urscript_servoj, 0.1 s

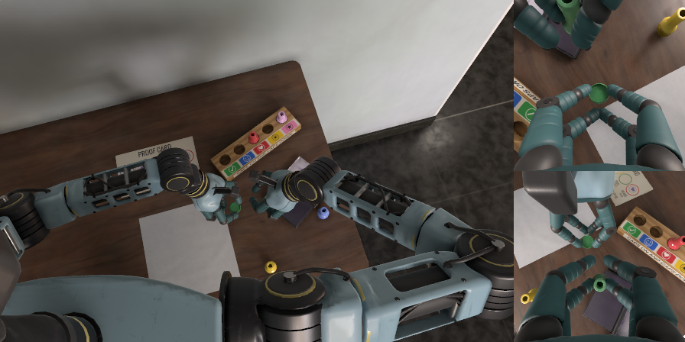R joints 35 80 -72 126 79 -39 54, 345 -190 86, 14 51 -85, 97 -25 1, 9, tips 19 -12 131, 19 13 131, -19 14 129, -19 -13 129. L joints 44 11 -81 90 57 -69 58, 340 -108 34, -10 -37 -92, -97 26 1, 19, tips 19 17 130, 19 -18 130, -19 -5 126, -19 5 126. Torso joints 722. Base. Camera 62 -232 998, 36 5 -93, -3 -100 -7
servoj([0.6130, 1.3907, -1.2520, 2.2059, 1.3812, -0.6850, 0.9352]) # right
rq_move(235) # right
set_thumb([0.019, -0.012, 0.131]) # right
set_index([0.019, 0.013, 0.131]) # right
set_middle([-0.019, 0.014, 0.129]) # right
set_ring([-0.019, -0.013, 0.129]) # right
servoj([0.7733, 0.1967, -1.4090, 1.5622, 1.0013, -1.2046, 1.0104]) # left
rq_move(212) # left
set_thumb([0.019, 0.017, 0.130]) # left
set_index([0.019, -0.018, 0.130]) # left
set_middle([-0.019, -0.005, 0.126]) # left
set_ring([-0.019, 0.005, 0.126]) # left
set_torso([0.722])
set_base([0.000, 0.000, 0.0000])

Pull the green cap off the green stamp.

servoj([0.5978, 1.3980, -1.2557, 2.0894, 1.4629, -0.6945, 0.7880]) # right
set_thumb([0.019, -0.013, 0.131]) # right
set_middle([-0.019, -0.002, 0.122]) # right
set_ring([-0.019, 0.003, 0.122]) # right
servoj([0.8598, 0.0218, -1.4986, 1.4531, 0.9040, -1.4319, 1.1636]) # left
rq_move(245) # left
set_thumb([0.019, -0.010, 0.116]) # left
set_index([0.019, 0.024, 0.102]) # left
set_middle([-0.019, 0.022, 0.106]) # left
set_ring([-0.019, -0.022, 0.106]) # left
set_base([0.000, 0.000, 0.0002])
